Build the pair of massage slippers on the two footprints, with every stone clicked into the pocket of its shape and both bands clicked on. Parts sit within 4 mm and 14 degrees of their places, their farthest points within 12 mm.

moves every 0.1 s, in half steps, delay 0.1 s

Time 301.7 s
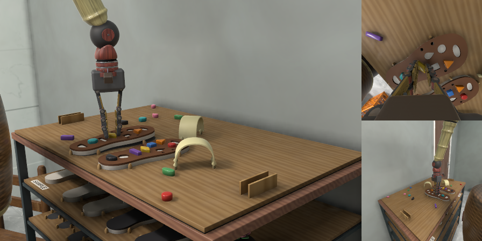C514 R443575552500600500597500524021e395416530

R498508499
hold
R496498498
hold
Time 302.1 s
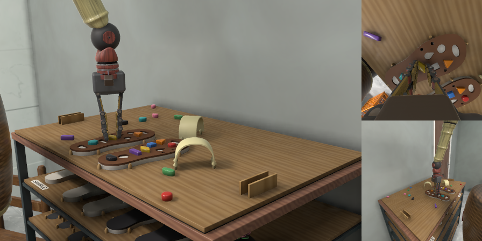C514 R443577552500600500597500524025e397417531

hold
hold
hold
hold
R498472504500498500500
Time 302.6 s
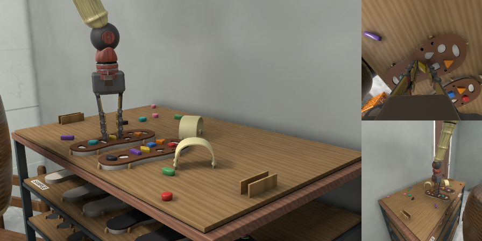C514 R443577552500600500597500524027e396417530

R500452513500496500505
R512452548500490500500
R521472581500484500500
R533484607500480500500
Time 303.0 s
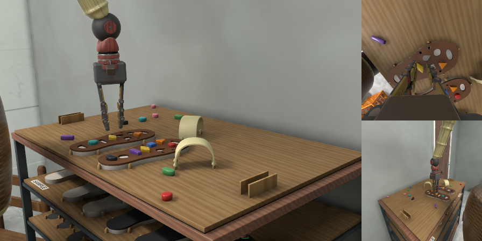C514 R445570559500600500596500529027e394413531

R535488611500478500500
R534486608502478501500
R532486604502480501500
R530488603503480499500
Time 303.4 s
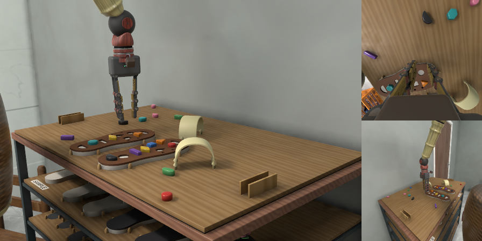C514 R452568579500600499591500541032e397417542

R532492604503480499500
R533498605503480499500
R533504605502478501500
R532508604503478499500
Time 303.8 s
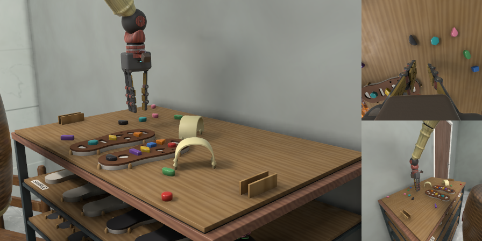C514 R459567603500600499583501555032e401424553

R532510604503480499500
R532512600503480499500
R530514594503482499500
R525514577503484499500
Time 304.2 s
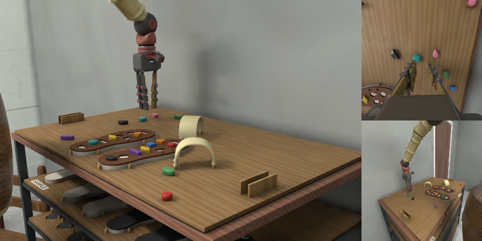C514 R466570625499600499574501567032e406436565

R517512557501488498500
R509506531501492498500
R505500513
hold
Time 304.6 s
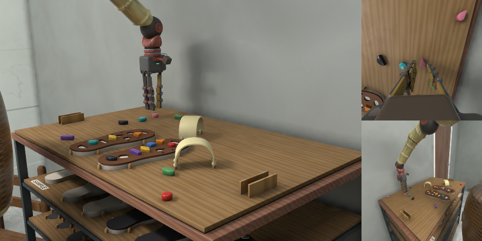C514 R470573636500600499569501573032e408445573

hold
hold
hold
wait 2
R500498496
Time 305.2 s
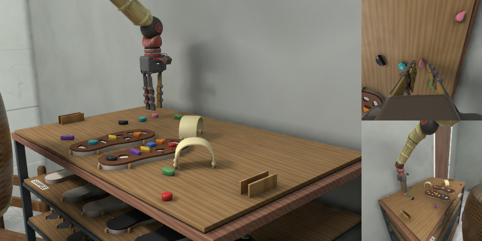C514 R470573636500600499569500573032e408446573

hold
hold
hold
R501510498502502501500
R502524496502504501500
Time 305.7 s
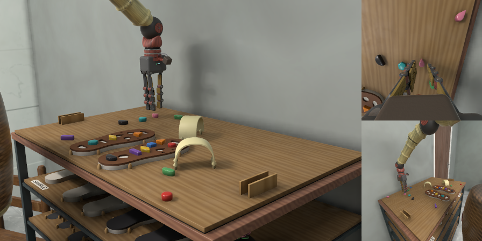C514 R470573636500600499569500573032e408446573

R500530496
R501522498
R499510497
hold
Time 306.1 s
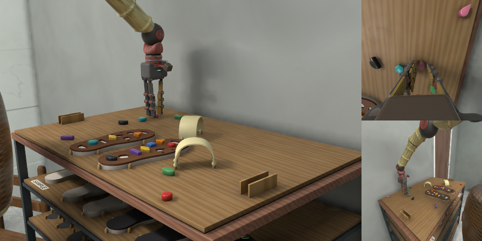C514 R470579636499600500570500571032e410450574

hold
R499496497501500498477
hold
R499498497500500500500
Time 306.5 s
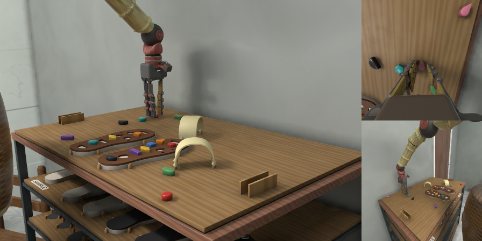C514 R470579636500600500570500571032e410450574

hold
R499496497
hold
hold
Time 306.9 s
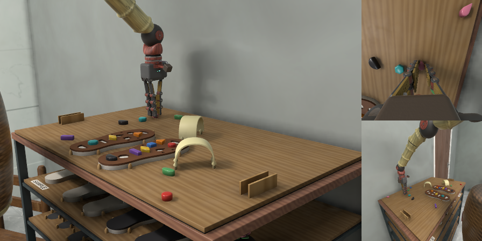C514 R470579636500600500570500571018e410450574

hold
R499492497
R499472497500504500500
R499452493500508500500
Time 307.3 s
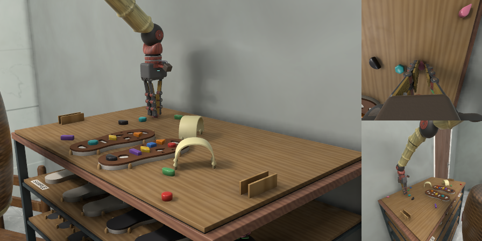C514 R470579636500600500570500571018e410450574

R493448474500520500500
R485462453500532500500
R481474439500538500500
R480480437499540502500
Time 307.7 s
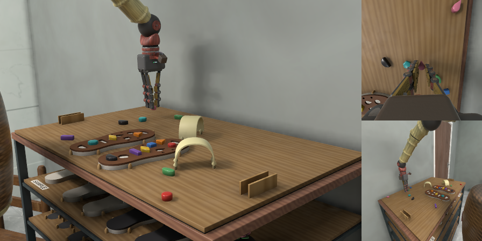C514 R468570630501600501581499559018e407441570

R480486435499540502500
R480486435499538502500
R479488434499538502500
R479486434499540502500
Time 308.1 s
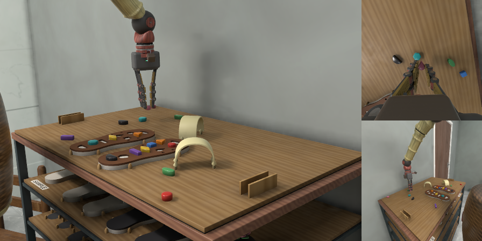C514 R464568617500600501594500534018e405432563

R479490434500540500500
R480490432500540500500
R479494434497538501500
R479494434497538501500
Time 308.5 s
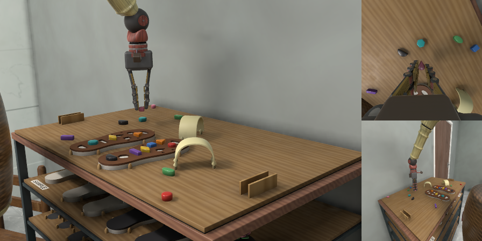C514 R460566604500600501600500506018e402425555

R479498434499540502500
R479500434500540500500
R479502434500540500500
R479502434500538500500
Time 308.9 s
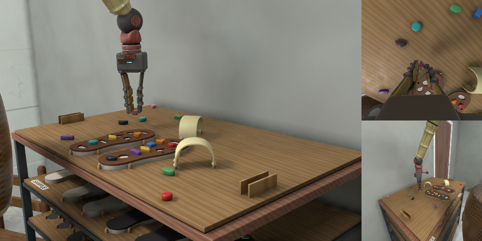C514 R456566591500600501597500477018e399420548

R479506434499538502500
R479506434497540501500
R479510434497540501500
R480508437500540500500
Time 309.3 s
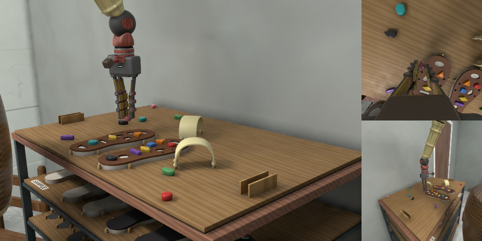C514 R452568577500600500587500451018e398417542

R480510437500538500500
R480510441500536500500
R483512452498530499500
R486514464498522499500
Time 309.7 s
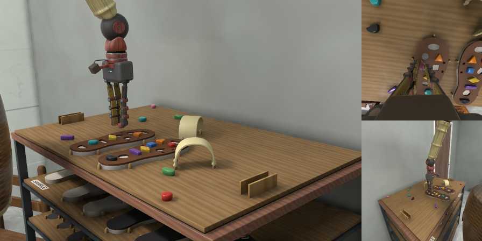C514 R448571565500600501571501430018e397415536

R494510481498514499500
R495502491
R497498496500502500500
hold
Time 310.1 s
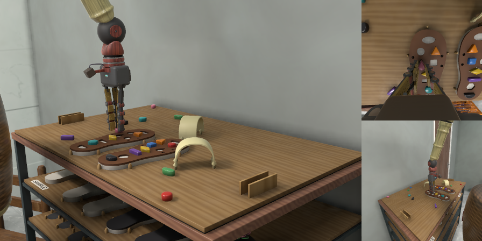C514 R447573561500600500565500424018e397416535

hold
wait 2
R497498501
hold
hold
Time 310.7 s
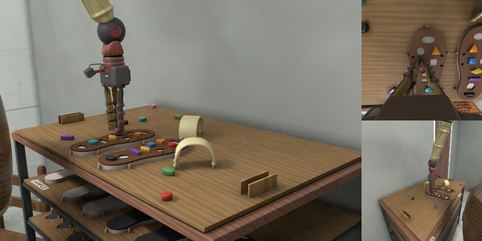C514 R447573561500600500565500424018e397416534

hold
R496502500
R496506500
R497510501
R498512499
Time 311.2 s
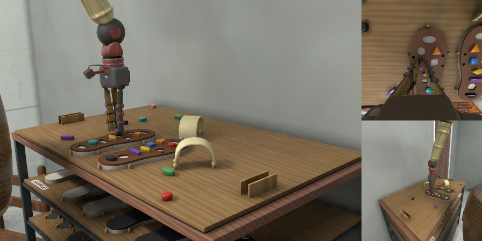C514 R446574561500600500565500424018e397416535

R498516499
R499516497
R496500498
R496486498
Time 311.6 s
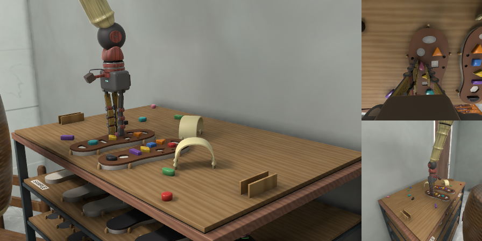C514 R446577561500600500565500424018e399418536

R496484498
hold
R496492498
hold
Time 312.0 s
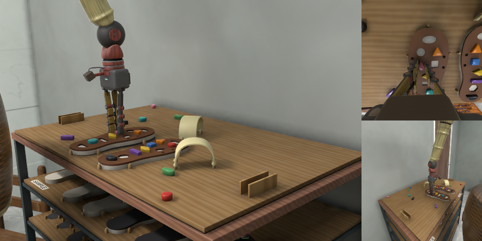C514 R446575561501600500565500424018e398417535

hold
R498502499499500502510
R498508499499500502506
hold
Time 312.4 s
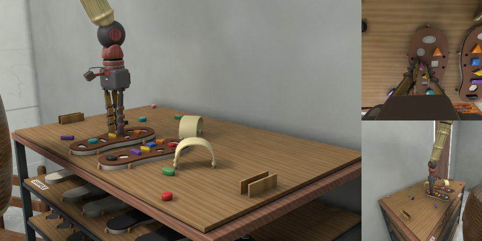C514 R446576561500600500565500424018e398417535

hold
hold
R498496499
hold
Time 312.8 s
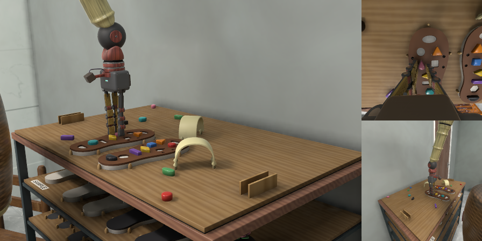C514 R446577561500600500565500424024e399418536

hold
R501474503500502500500
R504452511500506500506
R521452535501520498500
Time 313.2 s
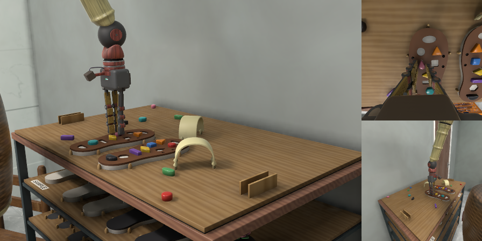C514 R447574562500600500564500423024e398417535

R536472558500532500500
R549484573500538500500
R552488576500540500500
R551488574500540500500
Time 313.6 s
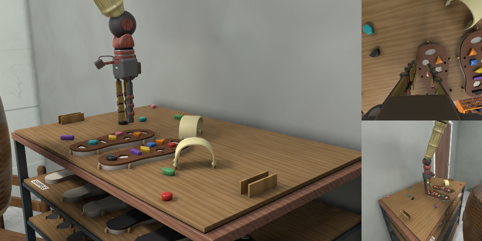C514 R455569574500600500545500411030e399417539

R549486573503540499500
R547486572503540499500
R547490572503540499500
R549494573500540500500
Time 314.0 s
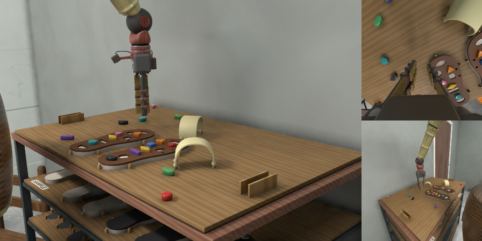C514 R465567589500600500518500402030e404422547

R551498574500540500500
R551502574501538498500
R549506573501538498500
R547508572503540499500
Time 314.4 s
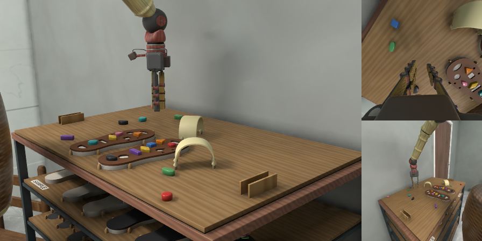C514 R476567605499600499490499401030e410431555

R547508572503540499500
R546510569501538498500
R545512564501536498500
R536514553501530498500
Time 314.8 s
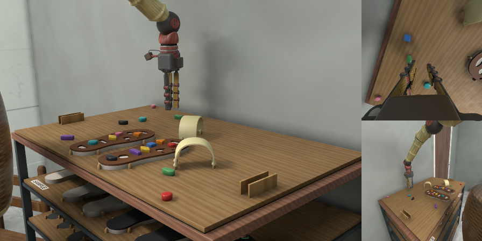C514 R486570620499600499462499407030e416443563

R527510540503524499500
R514504522504514497500
R505500509
R500496500501502498500
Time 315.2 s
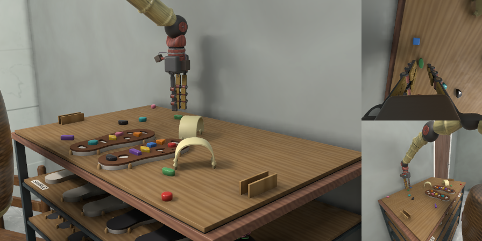C514 R492573628500600500449500414030e420453568

hold
hold
hold
hold
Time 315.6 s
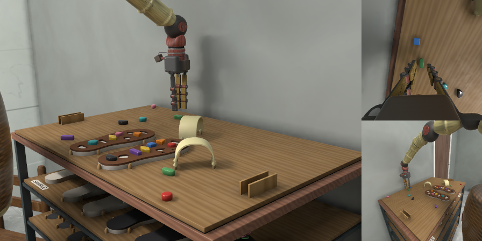C514 R492572628500600500448500414030e420453568

hold
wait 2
R497512496500498500500
R499526497500496500500
R497532496500496500500
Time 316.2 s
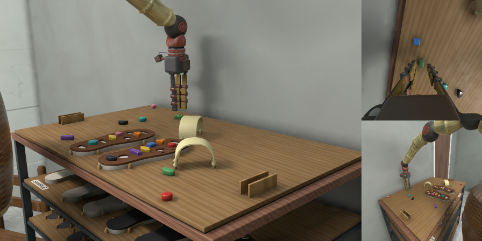C514 R492573628500600500449500414030e420454568

R498522499
R496512498
hold
hold
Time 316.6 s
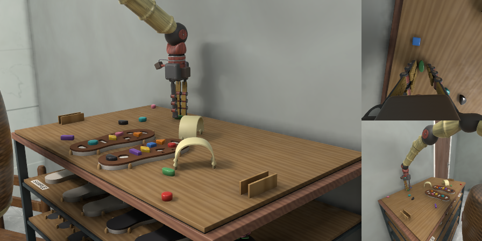C514 R492579628500600500450500413030e421457569

R499494497500500500479
Re500528500
hold
hold
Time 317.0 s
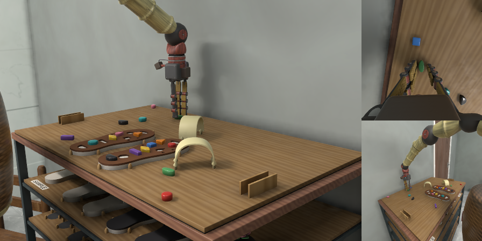C514 R492579627500600500450500413030e421458569

R496498498
R496498498
hold
hold
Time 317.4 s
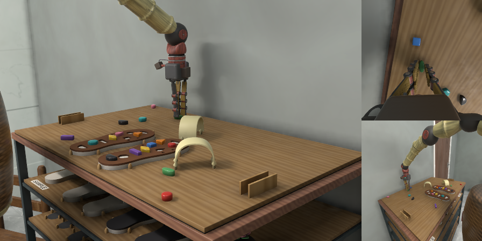C514 R492579628500600500450500413017e421458569

R496494498
R497472496
R494448490500502500500
R482440460501508498500
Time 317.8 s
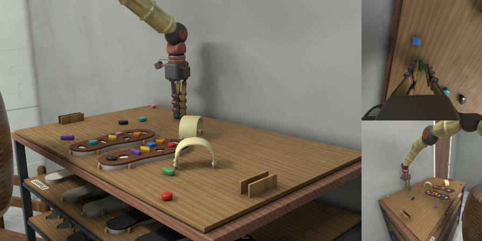C514 R492578627500600500450500413017e420457569

R464454423500514500500
R453468399500518500500
R453476395499518502500
R453486395499516502500
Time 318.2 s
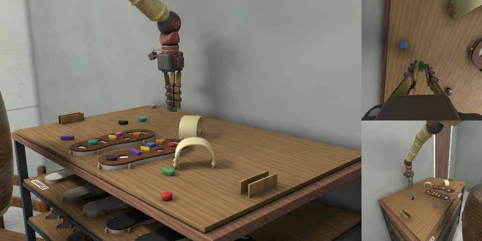C514 R486569615501600501443501418017e415440561

R453494395499516502500
R451500394497518501500
R451504394497518501500
R452510397497516501500
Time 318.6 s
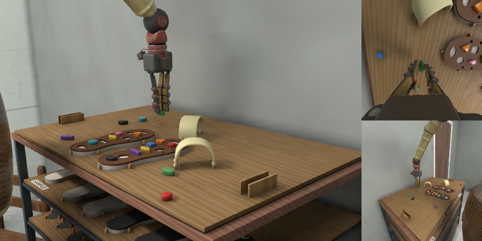C514 R476567593501600501434501425017e410428549

R456516403499516502500
R462518422499514502500
R472518442499510502500
R484512468
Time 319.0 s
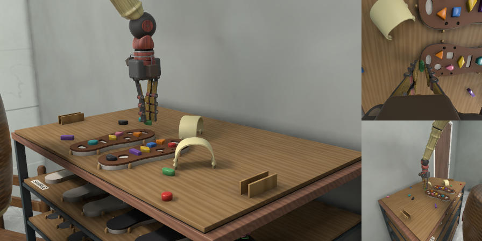C514 R467571574500600501426501433017e407423540

R492506485498502499500
hold
hold
hold
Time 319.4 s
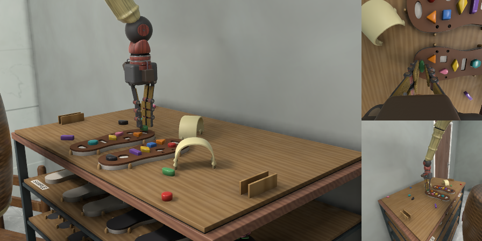C514 R465573569500600500424500435017e407423538

hold
R498502499
R498508499
R496512498
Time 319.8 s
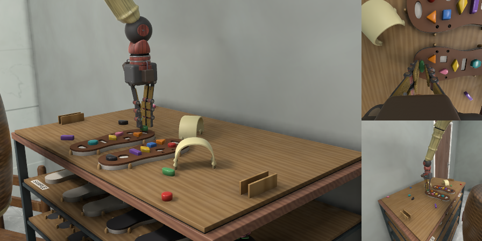C514 R465574569500600500424500435017e407423538

R498512499
R498514499
R496516498
R496502498
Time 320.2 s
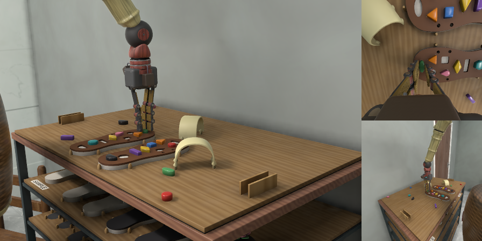C514 R465576569500600500424500435017e408425539

R496492498
R496490498
R496488498
hold
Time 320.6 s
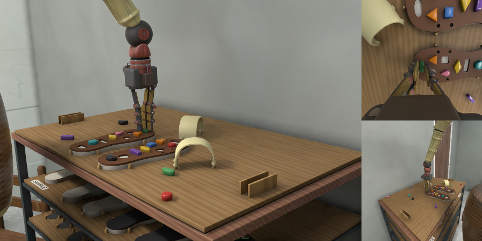C514 R465576569500600500424500435017e408424539

hold
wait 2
R496494498
hold
R496492498
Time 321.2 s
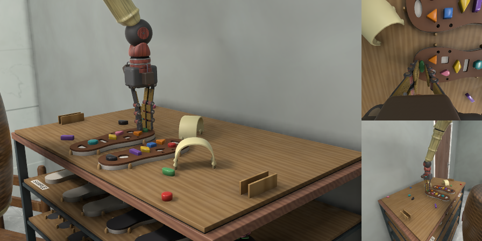C514 R465575569500600500424500435016e407424539

hold
hold
hold
R497506501500500500510
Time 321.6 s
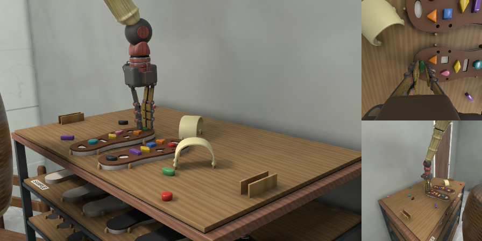C514 R465575569500600500424500435016e407423539

R496512500500500500506
R496510498
R496502498
hold
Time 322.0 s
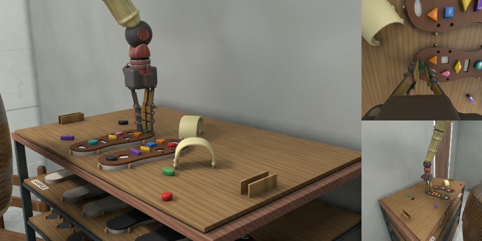C514 R465576569500600500424500435019e408424539

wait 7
R497498501
hold
hold
R498496499
